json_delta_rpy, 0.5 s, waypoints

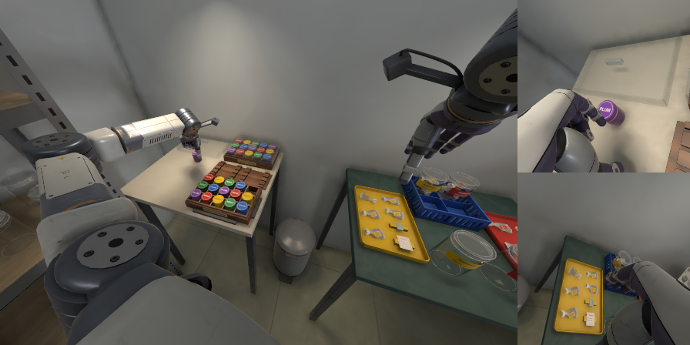R 519 -1 335, 0 0 -100, 100 0 0, 96, tips 15 -12 123, 21 106 124, 4 106 125, -13 107 122, -28 104 102. L 449 703 92, 0 -1 -100, -38 -92 1, 33, tips 15 -13 125, 15 -80 126, 7 -43 74, -10 -41 66, -21 -40 59. Base. Camera 115 54 543, 59 49 -65, 64 -77 0

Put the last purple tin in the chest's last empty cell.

{"right": {"position": {"x": 0.3, "y": 0.4, "z": 0.0}}, "left": {"position": {"x": 27.0, "y": 70.0, "z": -17.9}, "rotation": {"roll": 0.6, "pitch": -0.1, "yaw": 1.3}, "thumb": {"thumb_x": 0.0, "thumb_y": -0.1, "thumb_z": 0.0}, "index": {"index_x": 0.1, "index_y": 0.2, "index_z": 0.0}, "middle": {"middle_x": 0.0, "middle_y": 0.0, "middle_z": 0.1}, "ring": {"ring_x": -0.1, "ring_y": 0.5, "ring_z": -0.4}, "little": {"little_x": -0.1, "little_y": 0.8, "little_z": 0.7}}, "base": {"forward": 0.0, "left": -0.1, "turn_left": 0.0}}
